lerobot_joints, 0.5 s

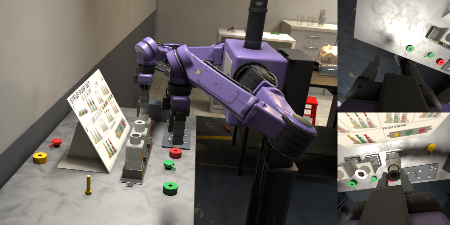R joints 79 27 106 109 -49 -130 127, 427 -39 199, 0 0 -100, -2 -100 0, 35. L joints 123 105 80 135 -23 -144 99, 309 390 262, 0 0 -100, 16 -99 0, 74. Torso joints 761. Base. Camera 342 1410 705, -1 -94 -35, -100 -2 8
{"right_j1.pos": 79.3, "right_j2.pos": 27.4, "right_j3.pos": 105.9, "right_j4.pos": 108.5, "right_j5.pos": -48.7, "right_j6.pos": -129.9, "right_j7.pos": 127.1, "right_grip.pos": 37, "left_j1.pos": 122.9, "left_j2.pos": 105.3, "left_j3.pos": 79.8, "left_j4.pos": 135.5, "left_j5.pos": -22.9, "left_j6.pos": -144.3, "left_j7.pos": 99.0, "left_grip.pos": 78, "t1.pos": 761.0, "forward.pos": 0.0, "left.pos": 0.0, "turn_left.pos": 0.0}

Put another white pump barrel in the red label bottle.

{"right_j1.pos": 74.7, "right_j2.pos": 27.5, "right_j3.pos": 105.8, "right_j4.pos": 108.9, "right_j5.pos": -54.4, "right_j6.pos": -128.2, "right_j7.pos": 125.3, "right_grip.pos": 0, "left_j1.pos": 122.9, "left_j2.pos": 105.4, "left_j3.pos": 79.7, "left_j4.pos": 135.5, "left_j5.pos": -23.1, "left_j6.pos": -144.3, "left_j7.pos": 98.9, "left_grip.pos": 78, "t1.pos": 761.4, "forward.pos": 0.0, "left.pos": 0.0, "turn_left.pos": 0.0}
